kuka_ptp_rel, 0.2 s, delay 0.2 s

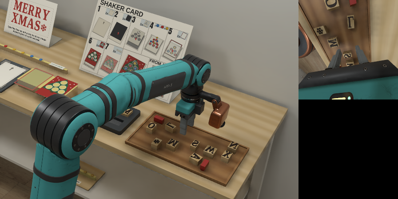R joints 2 10 97 1 73 83, 752 -17 874, 0 1 -100, 100 9 0, 44. Camera -375 -634 1923, 66 46 -59, 59 -81 4

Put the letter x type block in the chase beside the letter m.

PTP_REL {A1 3.34, A2 1.05, A3 -0.62, A4 0.01, A5 -0.43, A6 -3.34}
